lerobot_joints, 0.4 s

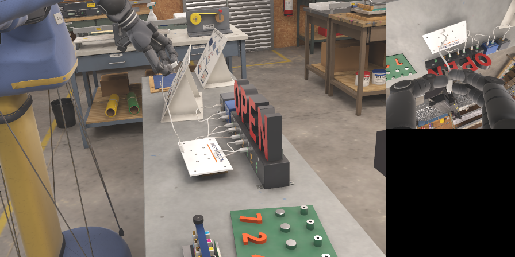R joints 96 104 -80 129 -67 1 44, 559 -597 373, 57 15 -81, 20 93 32, 4, tips 0 -16 158, 15 7 160, -15 14 159. Torso joints 850. Base. Camera 497 -1861 673, 8 93 -37, 99 -12 -8
{"j1.pos": 95.5, "j2.pos": 104.5, "j3.pos": -80.5, "j4.pos": 129.4, "j5.pos": -67.1, "j6.pos": 1.4, "j7.pos": 44.3, "grip.pos": 2, "thumb_x.pos": 0.0, "thumb_y.pos": -16.1, "thumb_z.pos": 157.8, "index_x.pos": 15.2, "index_y.pos": 6.7, "index_z.pos": 159.6, "middle_x.pos": -15.2, "middle_y.pos": 13.5, "middle_z.pos": 159.4, "t1.pos": 849.8, "forward.pos": 0.0, "left.pos": 0.0, "turn_left.pos": 0.0}

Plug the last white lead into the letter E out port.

{"j1.pos": 92.5, "j2.pos": 104.1, "j3.pos": -81.2, "j4.pos": 123.4, "j5.pos": -64.5, "j6.pos": -6.5, "j7.pos": 1.3, "grip.pos": 0, "thumb_x.pos": 0.0, "thumb_y.pos": -2.5, "thumb_z.pos": 149.7, "index_x.pos": 15.2, "index_y.pos": -4.4, "index_z.pos": 152.9, "middle_x.pos": -15.2, "middle_y.pos": 3.0, "middle_z.pos": 153.2, "t1.pos": 850.9, "forward.pos": 0.0, "left.pos": 0.0, "turn_left.pos": 0.0}
